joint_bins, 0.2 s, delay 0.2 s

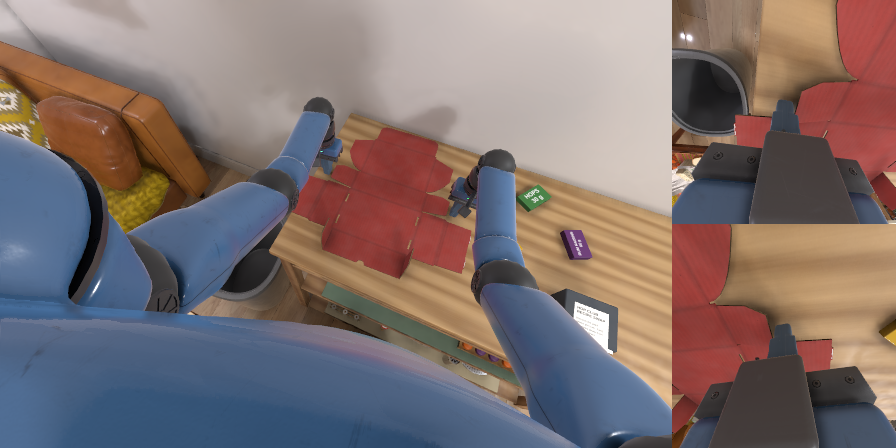R joints -4 35 51 5 -86 6, 632 -160 28, -1 9 -100, -4 -99 -9, 0. L joints 5 41 40 5 -82 -8, 652 246 28, -1 -9 -100, -5 -100 9, 0. Torso joints 679. Base. Camera 91 21 825, 43 15 -89, 33 -94 0

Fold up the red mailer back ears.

130 127 133 143 125 125 0 131 126 134 144 122 122 0 128 128 128 128
